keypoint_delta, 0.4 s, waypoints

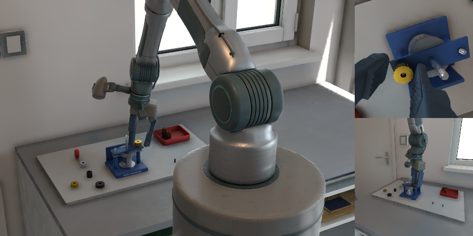R -127 870 1666, -13 99 2, -99 -13 10, 32. Base. Camera 977, 1 43 90, 100 -1 0

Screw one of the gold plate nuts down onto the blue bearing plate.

R500501503492499516528499426 B500500500
